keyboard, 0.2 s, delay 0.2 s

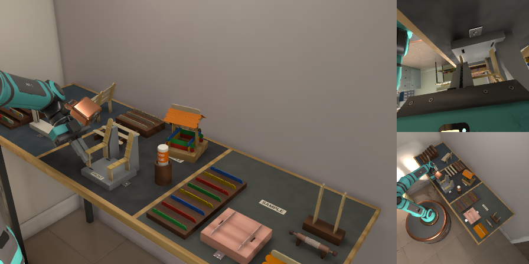R -316 672 1037, 58 68 -45, 61 0 79, 3. Camera 735, 2 48 88, 100 -4 0

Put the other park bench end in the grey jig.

> d1 f3 w2 x3
